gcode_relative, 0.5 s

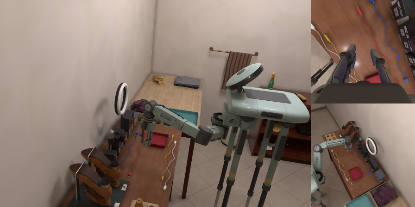R 709 240 974, 7 13 -99, 86 -50 0, 39. Base. Camera 466 1672 1921, 12 -90 -42, -98 -17 8

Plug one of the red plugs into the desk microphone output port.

G91 G1 X46.5 Y94.5 Z-73.0 A-3.0 B1.6 C23.7 S24.9
